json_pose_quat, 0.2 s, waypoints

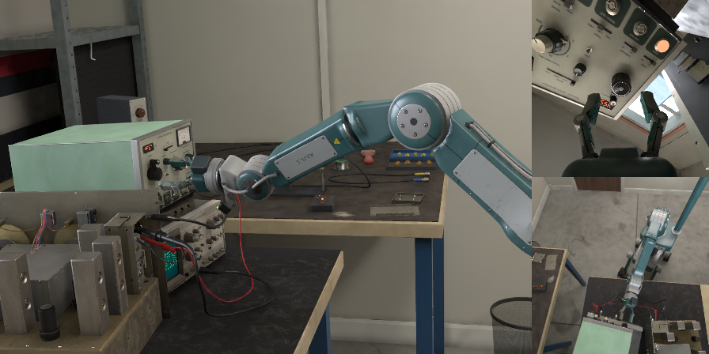R 814 126 1120, 96 27 0, -23 78 -58, 48. Base. Camera -292 1117 1476, 63 -74 -25, -77 -64 -6
{"arm": {"position": [0.814, 0.126, 1.120], "rotation": [0.696, -0.306, 0.639, -0.118], "gripper": 0.048}, "base": [0.000, 0.000, 0.000]}

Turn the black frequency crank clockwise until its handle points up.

{"arm": {"position": [0.778, 0.115, 1.134]}}
